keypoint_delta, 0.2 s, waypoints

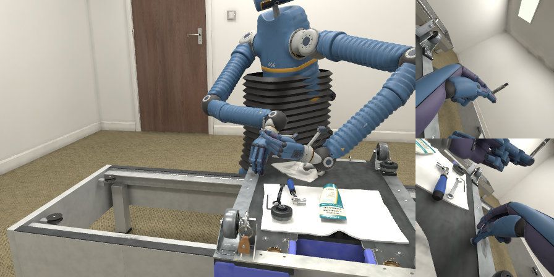R 195 494 1299, -19 95 -26, -58 -32 -75, 19, tips 15 24 144, 24 59 142, 7 59 142, -8 32 71. L 195 316 1218, -76 -40 52, 56 2 83, 0, tips 16 -32 144, 14 -52 143, 7 -36 66, -10 -36 57. Camera 517, -1 27 96, 100 2 0

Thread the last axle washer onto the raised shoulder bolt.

R500503500502501504497498497t500500500r500500500 L500500500t499478497i505525487m501500500r500500500
